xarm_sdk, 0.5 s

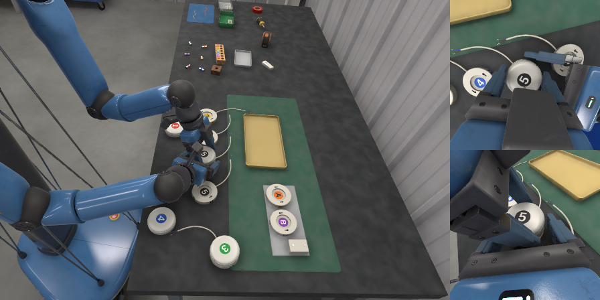R 522 104 27, 22 84 -50, 97 -26 0, 87. L 530 111 45, 33 -9 -94, -26 -97 0, 74. Camera 616 -447 729, -3 65 -76, 99 14 8
right.set_servo_cartesian([521.9, 103.5, 26.7, -179.9, -59.8, 75.1])
right.set_gripper_position(789)
left.set_servo_cartesian([529.7, 110.7, 44.8, -179.9, -20.0, -15.1])
left.set_gripper_position(666)

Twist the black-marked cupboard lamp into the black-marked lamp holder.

right.set_servo_cartesian([533.0, 23.4, 50.6, -179.9, -63.7, 75.4])
left.set_servo_cartesian([543.6, 44.6, 71.4, -179.7, -19.6, -10.5])
left.set_gripper_position(576)
